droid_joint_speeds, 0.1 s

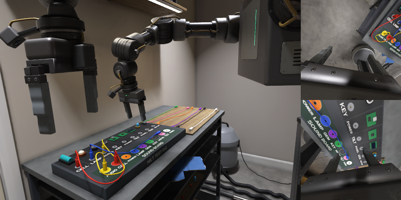R joints 96 -4 -117 71 -77 17 98, 544 -71 142, -9 -18 -98, 90 -43 0, 70. L joints -48 134 40 108 -65 21 145, 490 400 284, 0 0 -100, 0 -100 0, 110. Torso joints 754. Base. Camera 276 676 364, 26 -95 -19, -97 -25 -5

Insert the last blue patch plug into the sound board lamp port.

[0.11, -0.44, -0.94, 0.01, 0.05, 0.47, -0.42, 0.36, 0.00, 0.01, 0.00, 0.00, 0.00, 0.00, 0.01, 0.00, -0.001, 0.000, 0.000, 0.00]
